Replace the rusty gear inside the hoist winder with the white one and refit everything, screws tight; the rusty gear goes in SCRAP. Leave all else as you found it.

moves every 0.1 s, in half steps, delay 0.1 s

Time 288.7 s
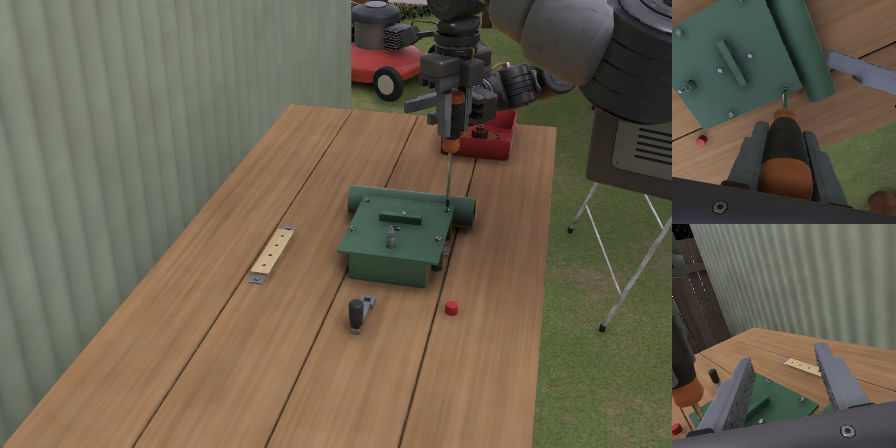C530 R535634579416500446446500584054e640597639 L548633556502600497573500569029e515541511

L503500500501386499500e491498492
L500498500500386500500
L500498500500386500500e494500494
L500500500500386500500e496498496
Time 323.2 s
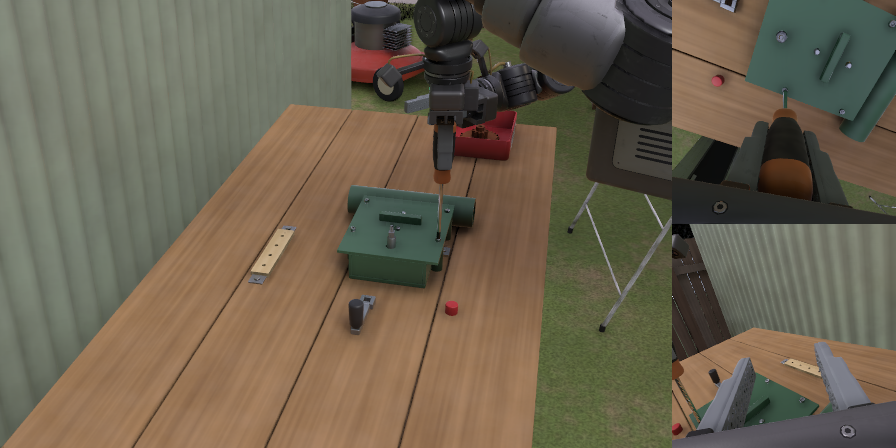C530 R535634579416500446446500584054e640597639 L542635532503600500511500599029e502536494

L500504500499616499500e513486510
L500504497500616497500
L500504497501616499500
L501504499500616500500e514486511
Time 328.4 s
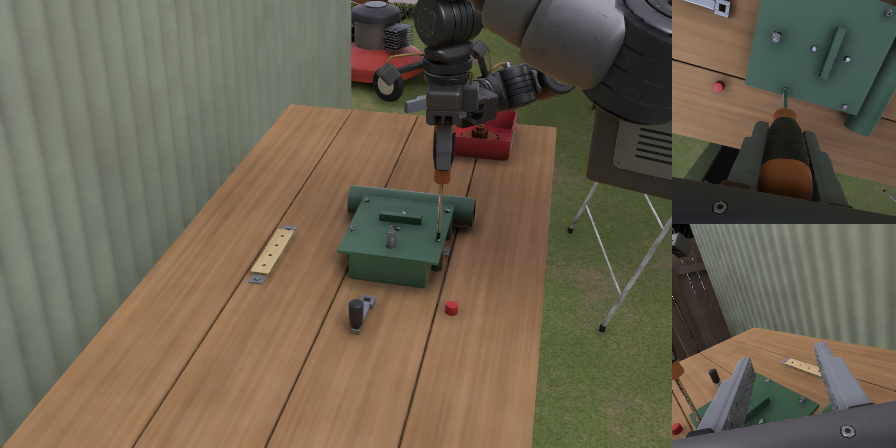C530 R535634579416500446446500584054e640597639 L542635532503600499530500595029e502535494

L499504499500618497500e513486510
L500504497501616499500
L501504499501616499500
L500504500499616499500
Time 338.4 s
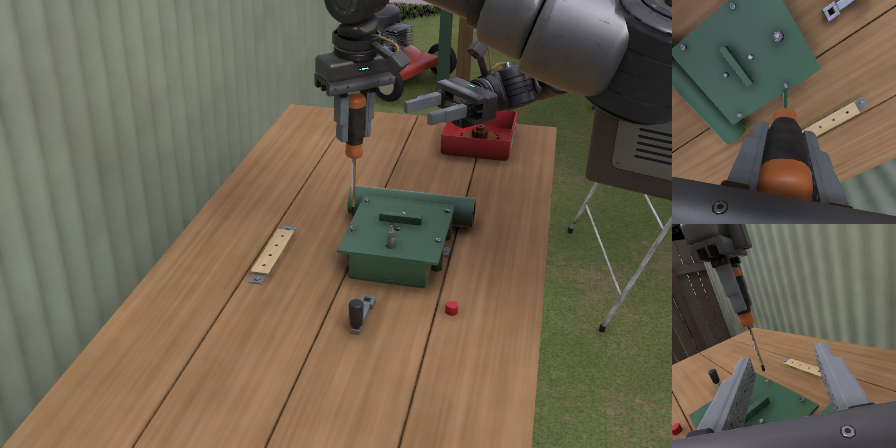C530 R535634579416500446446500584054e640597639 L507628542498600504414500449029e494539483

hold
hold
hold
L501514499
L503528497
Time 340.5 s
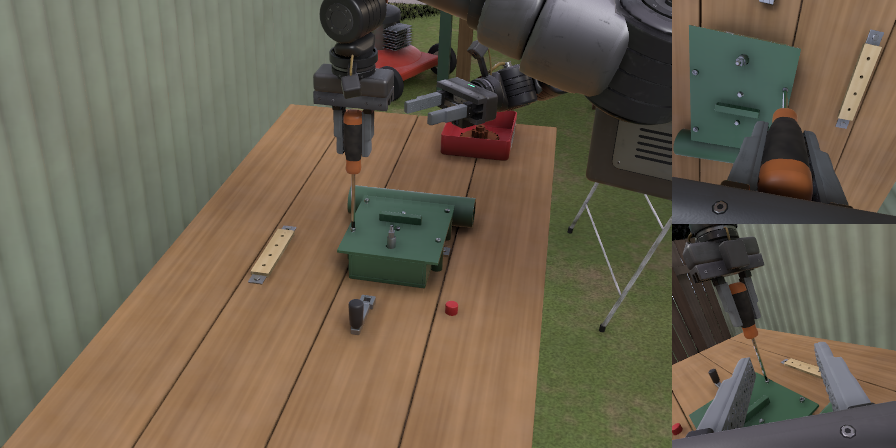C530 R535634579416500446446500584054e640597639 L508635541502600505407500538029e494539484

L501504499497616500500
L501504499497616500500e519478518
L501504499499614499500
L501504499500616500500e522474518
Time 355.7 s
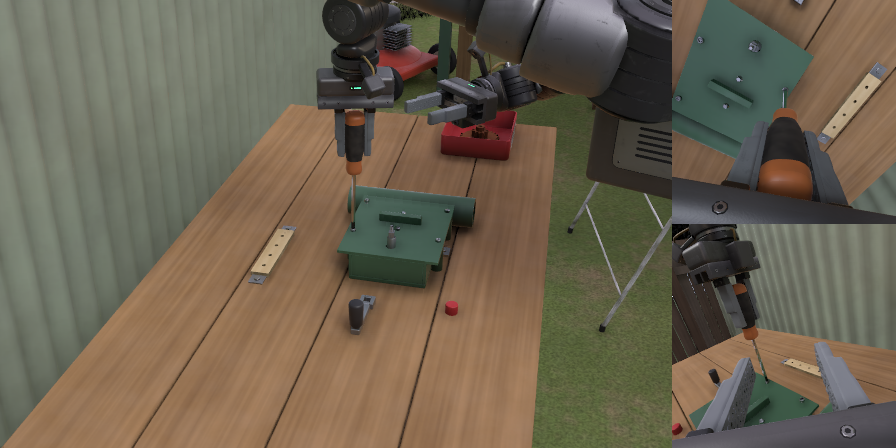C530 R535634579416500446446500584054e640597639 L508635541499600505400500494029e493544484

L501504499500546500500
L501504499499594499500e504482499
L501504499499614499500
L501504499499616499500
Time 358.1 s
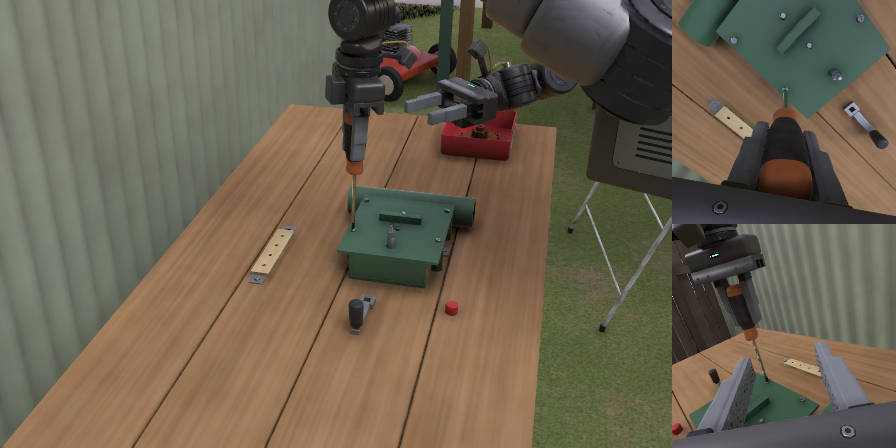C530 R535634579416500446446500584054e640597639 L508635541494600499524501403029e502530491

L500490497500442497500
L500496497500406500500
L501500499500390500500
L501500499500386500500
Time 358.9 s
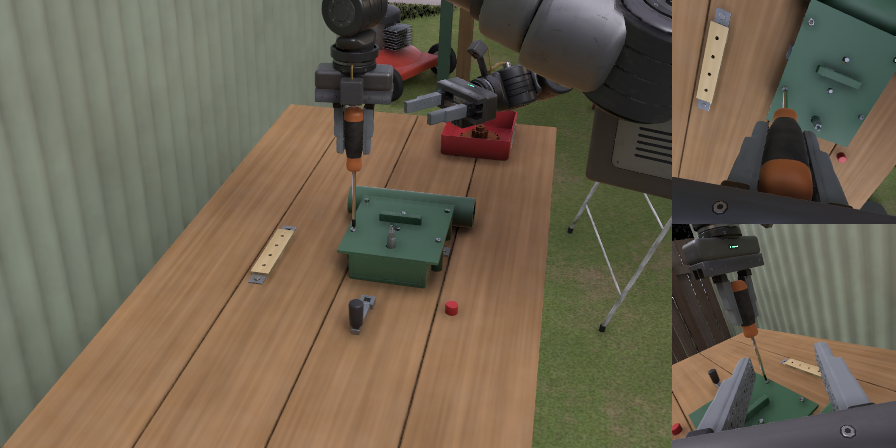C530 R535634579416500446446500584054e640597639 L508634540500600496600500498029e497538489

L501500501500386500500
L500500500500384500500e487522490
L500500500500386500500
L500500500500386500500e494504492
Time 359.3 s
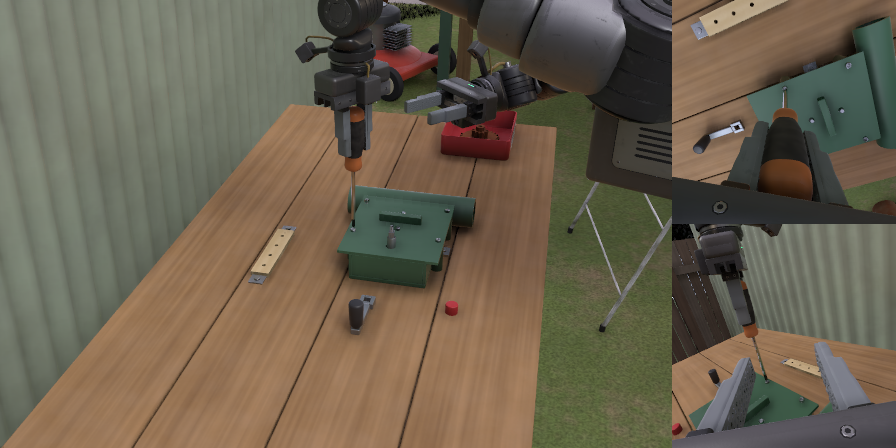C530 R535634579416500446446500584054e640597639 L508634541503600497568500573029e495542487

L500500500500386500500
L501498501500386500500e491506486
L501498501500384500500e494500489
L500498500500386500500
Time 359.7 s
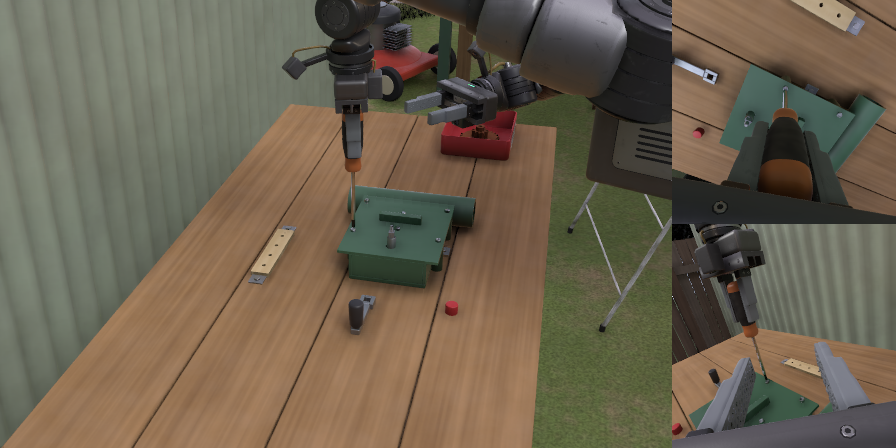C530 R535634579416500446446500584054e640597639 L508634541505600500492500600029e493544485

L500500500500386500500e493508490
L500502500500386500500e497498494
L499498501501386501500
L501498501501386501500e501492499
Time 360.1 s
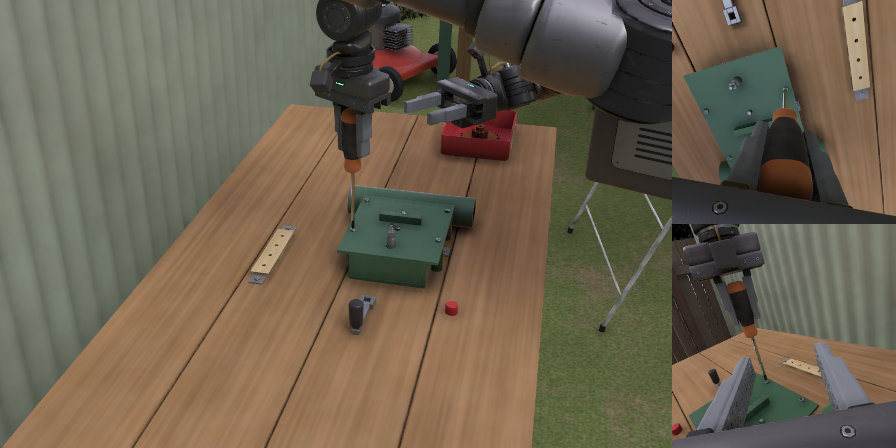C530 R535634579416500446446500584054e640597639 L508634541503600504421500561029e492544483

L500500500500384500500e504494504
L499500501500392500500
L500506500501432499500
L500512500
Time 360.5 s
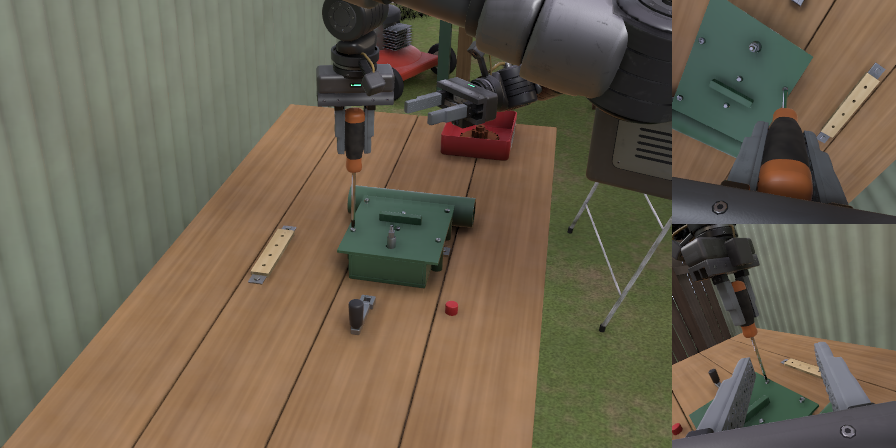C530 R536634579416500446446500584054e640597639 L508634541499600505401500488029e492544483

L499510499500496500500
hold
hold
hold
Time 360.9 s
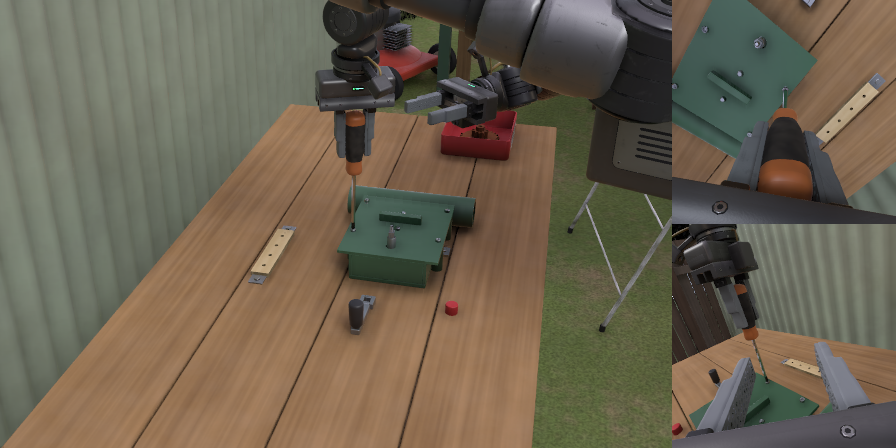C530 R535634579416500446446500584054e640597639 L508635541499600505402500483029e492546483

L501504499499542499500
L501504499499582499500e504486501
L501504499500600500500
L501504499500602500500
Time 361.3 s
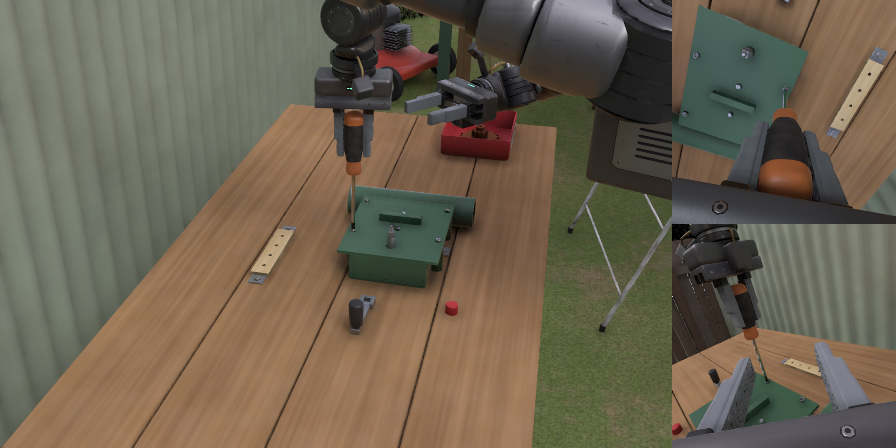C530 R535634579416500446446500584054e640597639 L508635541501600505401500510029e492544483

L501504499500602500500e510482510
L501504499499604499500
L501504499500602500500
L501504499500602500500
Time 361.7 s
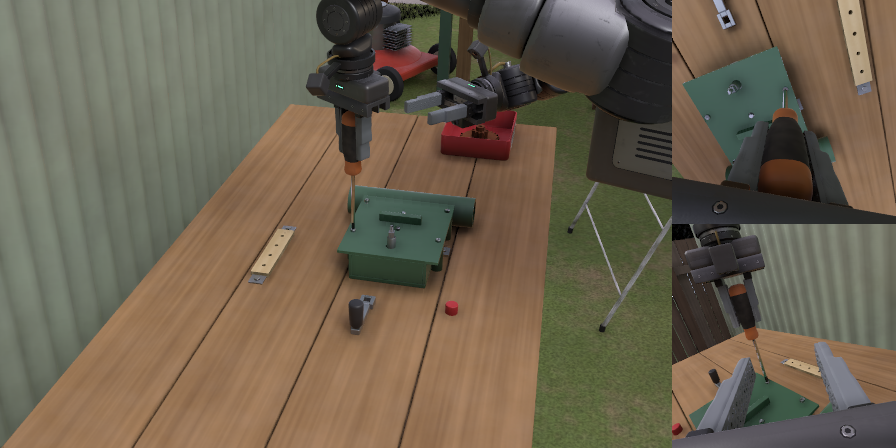C530 R535634579416500446446500584054e640597639 L508635541504600503440500580029e494540484

L501504499500602500500e516480515
L501504499500602500500
L501504499500602500500
L500504500499602499500
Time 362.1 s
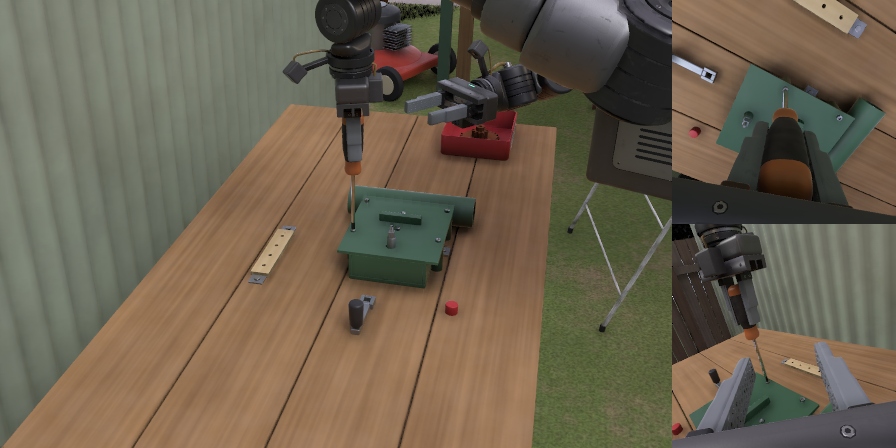C530 R536634579416500446446500584054e640597639 L508635541504600500509500600029e497536486

L499504499499602499500e520478519
L499504499500596500500
L501504499500562500500
L500504500500526500500
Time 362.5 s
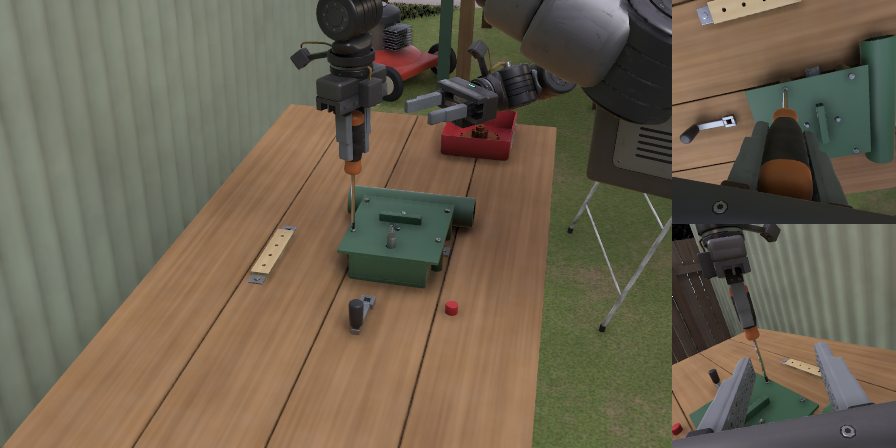C530 R536634579416500446446500584054e640597639 L508635541503600497565500576029e500532490

L500504500
hold
L500504500500508500500
L500504500500532500500
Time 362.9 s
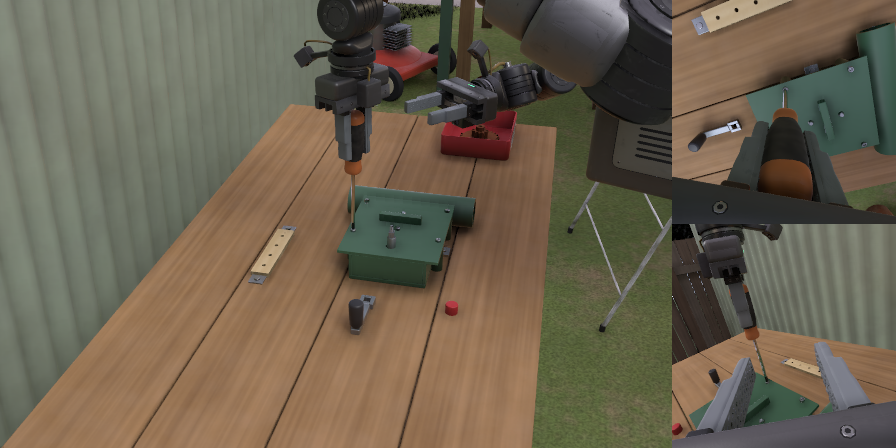C530 R535634579416500446446500584054e640597639 L508635541503600496572500569029e501531491

L500504500500558500500e500506503
L499504499499572499500
L499504499500570497500
L499504499501546499500e500502503
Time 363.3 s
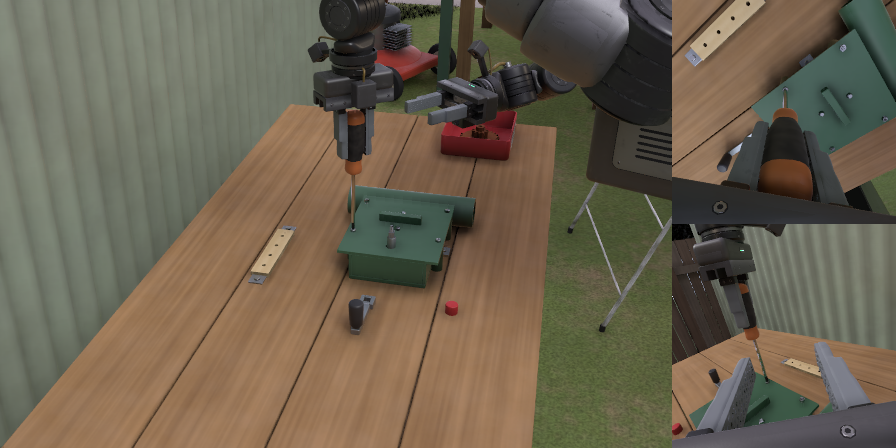C530 R536634579416500446446500584054e640597639 L508635541501600495593500536029e502531491

L501504499
hold
hold
L500504500499528499500
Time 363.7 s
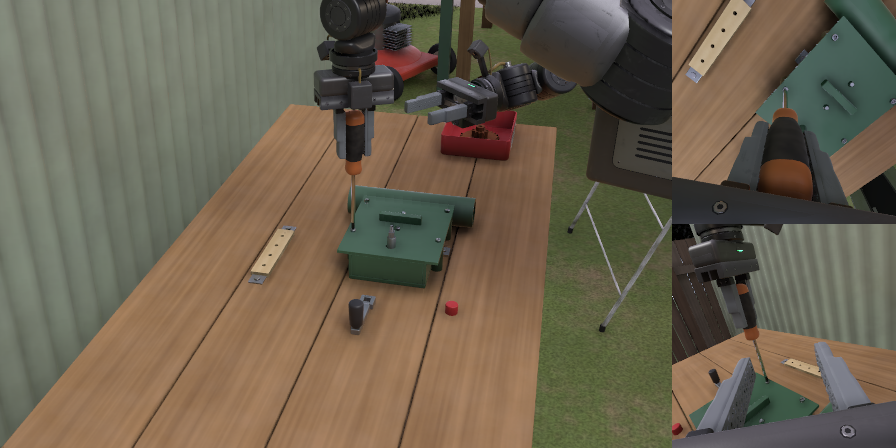C530 R536634579416500446446500584054e640597639 L508635540501600496597500525029e502531491

L500504500499546499500e503502506
L500504500500526500500e493514499
L501502499500496500500
L500498500501484499500
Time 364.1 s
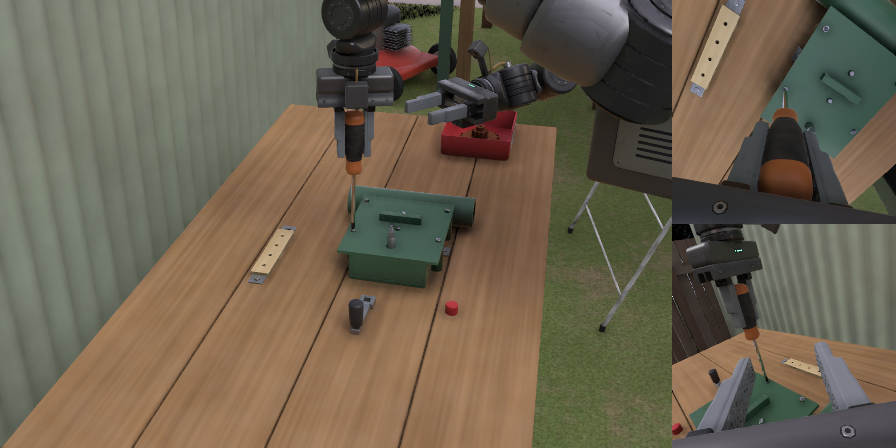C530 R536634579416500446446500584054e640597639 L508635541500600495600501509029e502531492

L500490500501486499500
L500476500500488500500
L501468501500484500500
L503476506500466500500
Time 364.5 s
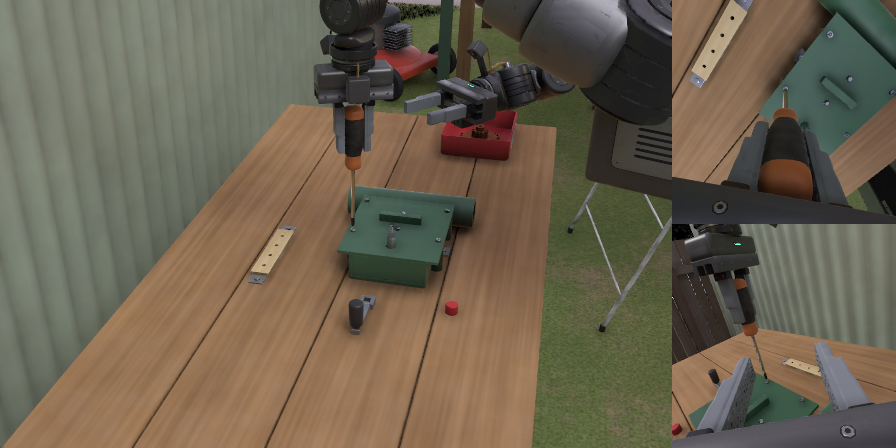C530 R535634579416500446446500584054e640597639 L508632541501600496598500519029e501531490

L506492511500446500500
L505498518500424500500
L505500524500408500500
L508498527500396500500
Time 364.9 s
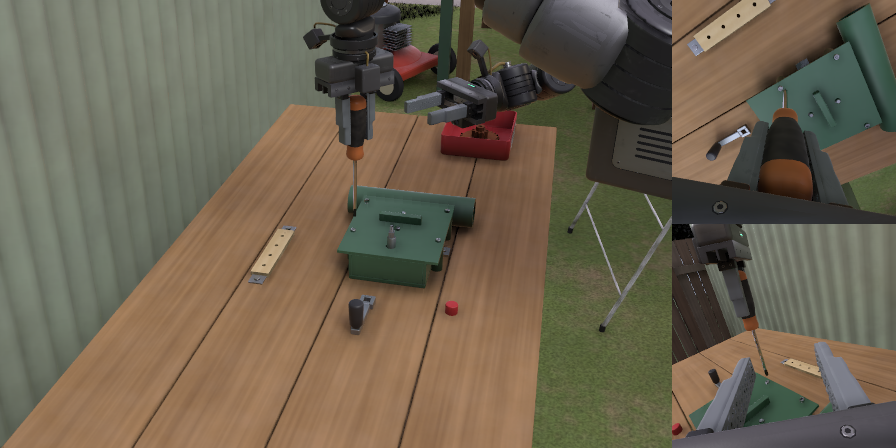C530 R535634579416500446446500584054e640597639 L509630543503600496580500560029e500532490

L510498527500394500500
L509496525500396500500e502514510
L506498525501394501500e502514510
L508498527501394501500e500518508
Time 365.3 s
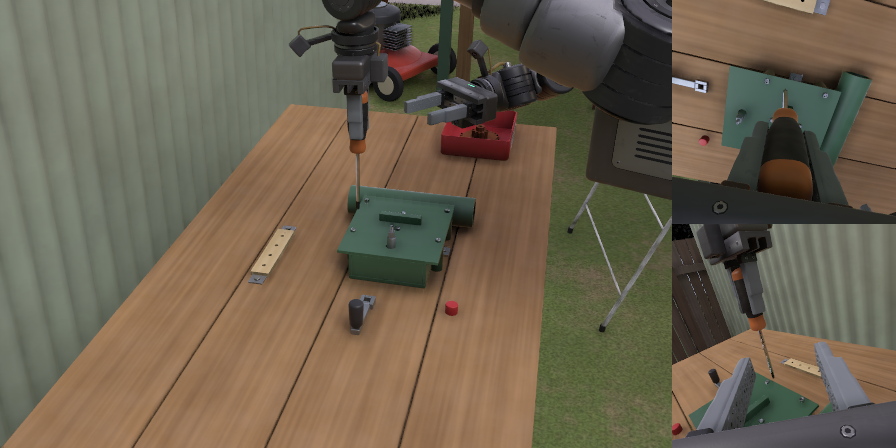C530 R535634579416500446446500584054e640597639 L510630548505600498525500597029e500538492

L508498527500394500500e499524510
L506496528501392499500e504514513
L505498527500394500500e509504514
L506498525501394501500e512502517
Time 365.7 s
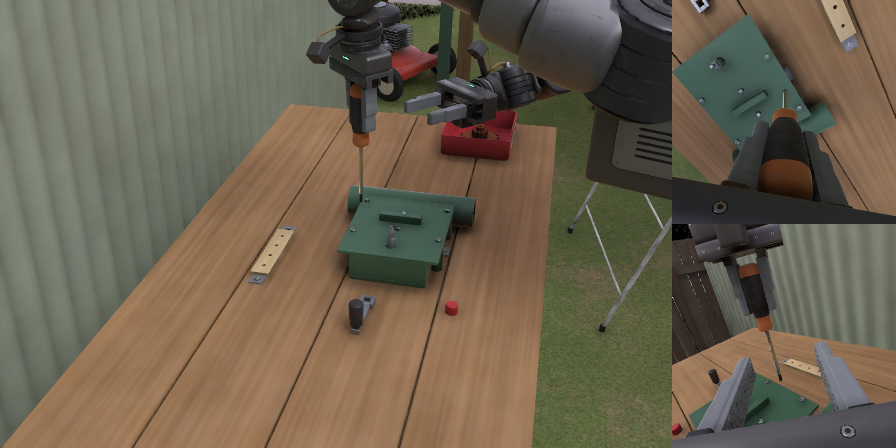C530 R535634579416500446446500584054e640597639 L512630555504600503441500581029e500541495

L506496525501394501500e513502518
L506496525501394499500e516496518
L505496527501394499500e520494522
L505498524500396500500e520500525
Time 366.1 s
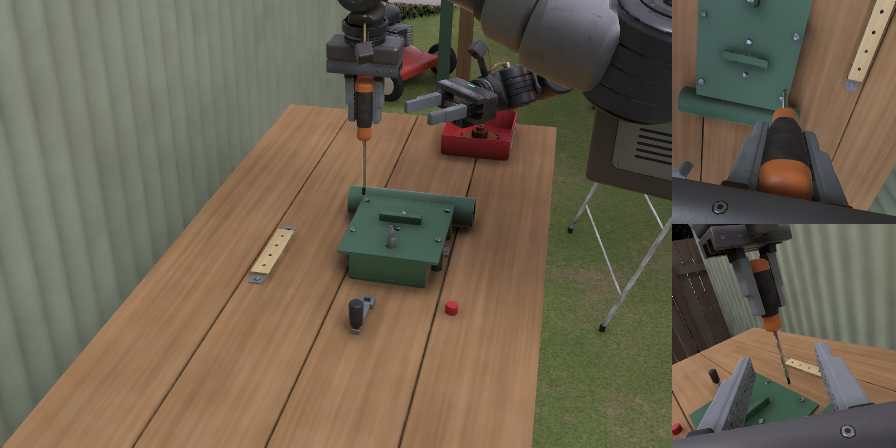C530 R535634579416500446446500584054e640597639 L513629561501600505401500517029e503541499

L505498521500400500500e517504522
L505498518501418501500e519498521
L503498514501440501500e517494517
L502498507500466500500
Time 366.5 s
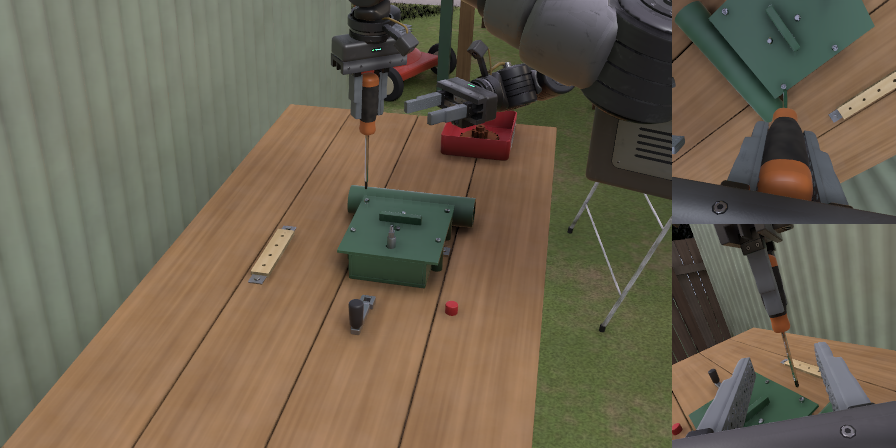C530 R535634579416500446446500584054e640597639 L514629565497600504412500453029e507541503

hold
hold
hold
hold
L501516499
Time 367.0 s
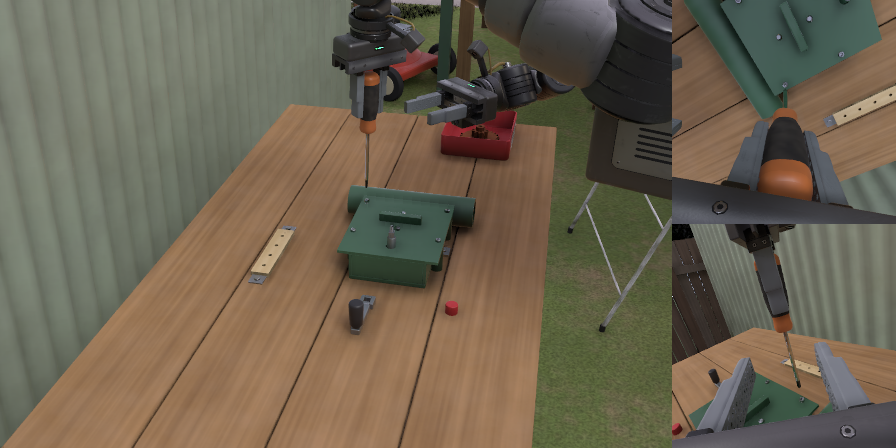C530 R535634579416500446446500584054e640597639 L514629566497600504417500445029e508541505

L503530497
L501530499
L500520500
L501512499
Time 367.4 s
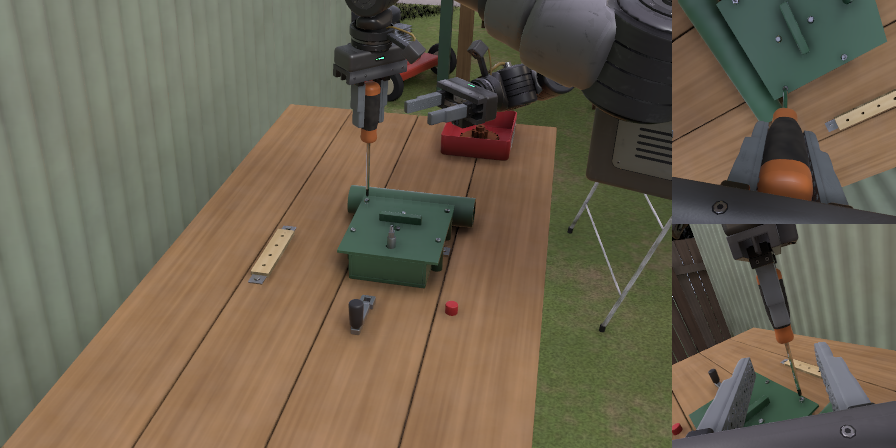C530 R535634579416500446446500584054e640597639 L514633565497600504417500445029e508544505

L501508499
hold
hold
hold
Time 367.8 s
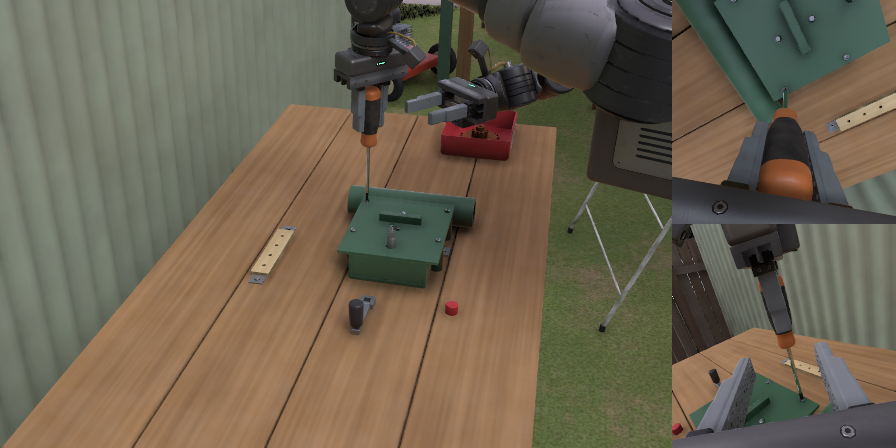C530 R536634579416500446446500584054e640597639 L514635565497600504417500445029e508545505

L500506500500546500500
L500506500500592500500e501482496
L500506500499614499500
L501506499500614500500
